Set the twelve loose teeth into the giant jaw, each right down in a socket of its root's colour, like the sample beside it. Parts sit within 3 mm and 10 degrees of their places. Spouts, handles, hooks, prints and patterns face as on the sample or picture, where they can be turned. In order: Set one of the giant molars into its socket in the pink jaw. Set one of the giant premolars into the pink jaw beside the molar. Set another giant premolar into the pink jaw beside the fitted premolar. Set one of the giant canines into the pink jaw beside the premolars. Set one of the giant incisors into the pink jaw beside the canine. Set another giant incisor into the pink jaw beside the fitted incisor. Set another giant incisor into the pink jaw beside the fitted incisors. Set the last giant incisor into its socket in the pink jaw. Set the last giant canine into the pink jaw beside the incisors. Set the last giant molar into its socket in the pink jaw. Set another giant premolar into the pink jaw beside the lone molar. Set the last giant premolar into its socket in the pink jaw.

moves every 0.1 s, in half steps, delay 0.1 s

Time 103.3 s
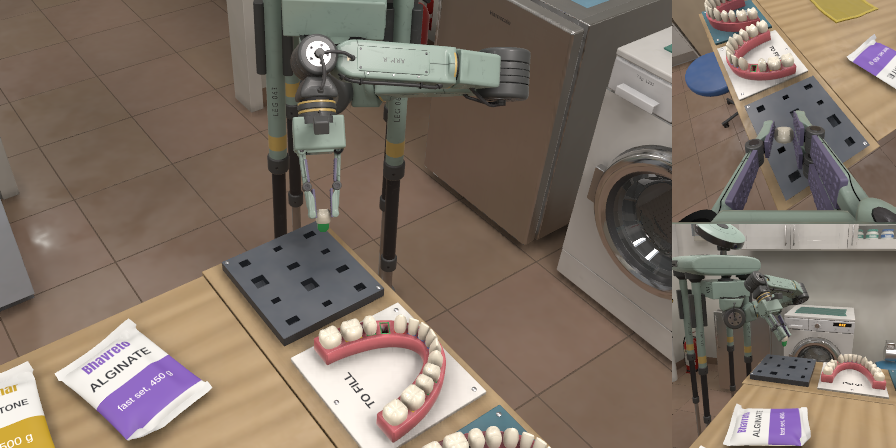C542 R494709490505575433400500493023e574684555

R519500463500540500500
R521500463498540500500
R521500463498540500500
R519500463498538500500
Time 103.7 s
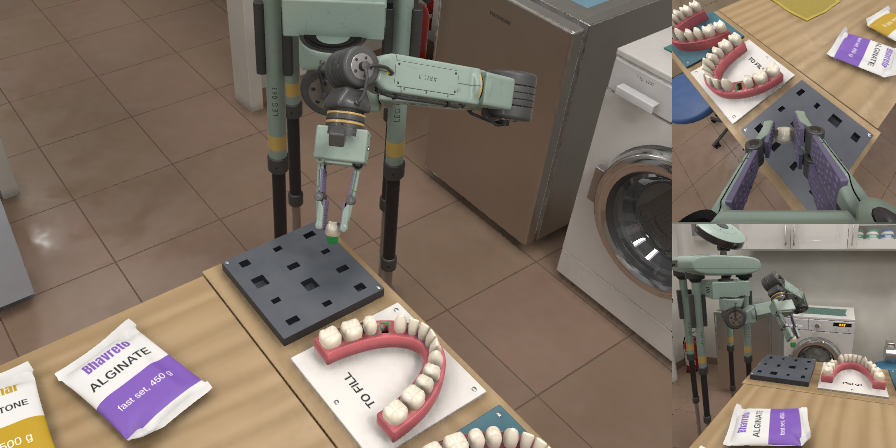C542 R498709482486574435402500521023e580698560

R519500463500538500500
R521500463500540500500
R521502463500540500500
R521500463498540500500
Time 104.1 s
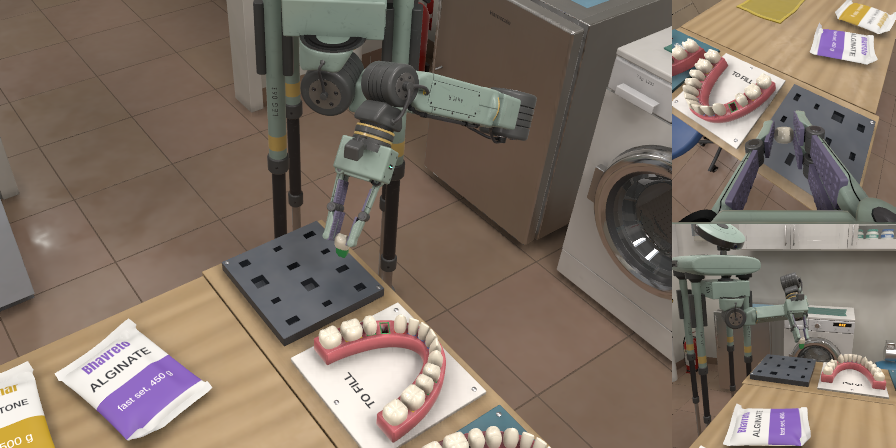C542 R502709475468574441412500547023e581709561

R519500465498538500500
R520500465498538500500
R521500463500538498500
R521500463500538498500
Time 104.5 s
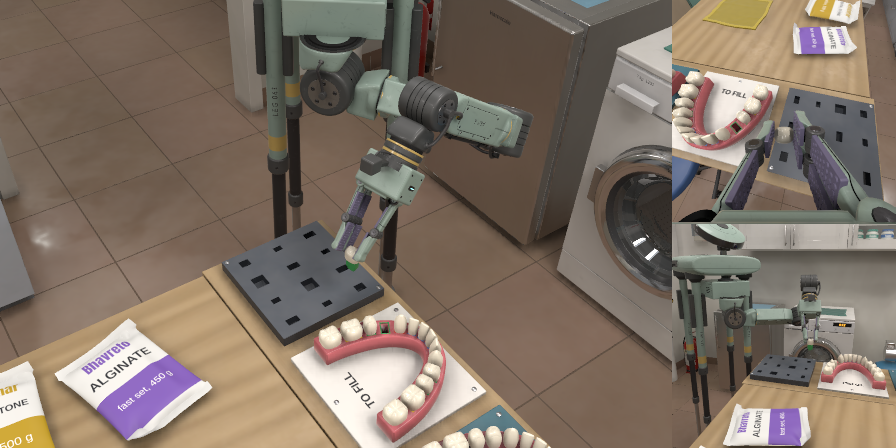C542 R507709467453574452428500569023e580715557

R519500463500538500500
R521500463498540500500
R521500463498540498500
R521500463500538498500
